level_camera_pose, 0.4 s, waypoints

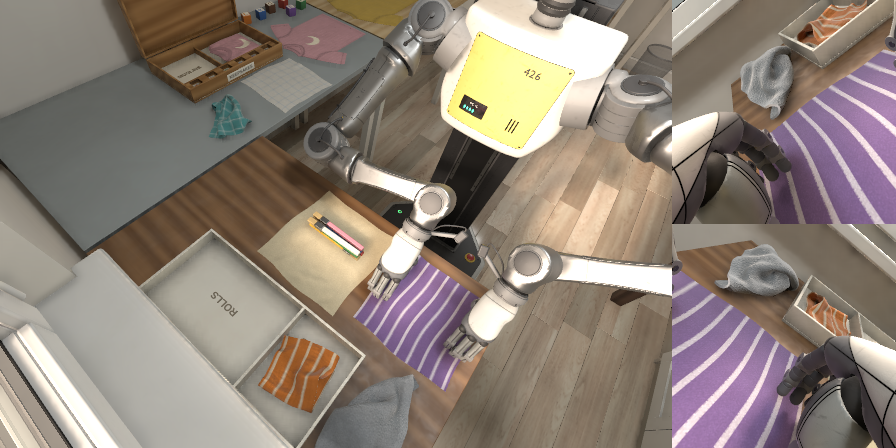R 186 751 339, -1 100 -1, -64 -1 -77, 66, tips 12 10 134, 25 92 135, 7 92 135, -11 93 131. L 330 751 219, -1 100 -1, 64 1 77, 65, tips 12 -11 134, 25 -91 135, 7 -91 135, -11 -92 131. Base. Camera 774, 5 83 56, 100 -6 0
R546688335499600499436499423066t500500500i500500500m500500500r500500500 L582688305499600499564501577065t500500500i500500500m500500500r500500500 B500500500

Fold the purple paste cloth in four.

Rt500499500r500501500 Lm500501500r500501500
